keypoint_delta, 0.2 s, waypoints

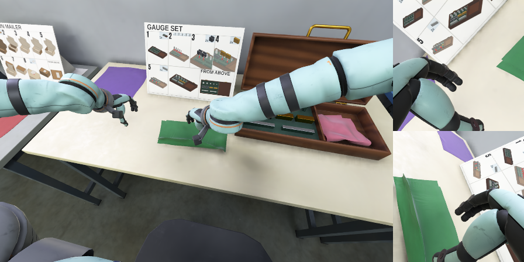R -14 428 330, -8 99 8, -52 -11 85, 60, tips 12 3 105, 18 76 105, 3 76 105. L -244 402 369, 0 100 0, -20 0 -98, 56, tips 13 -5 104, 18 -74 105, 3 -74 105. Base. Head 11 46. Camera 514, -2 80 60, 100 3 0

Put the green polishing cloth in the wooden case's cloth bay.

R501503510501499507487499486t500500500i500500500m500500500 L500500500499500496501500505t500500500i500500500m500500500 B500500500
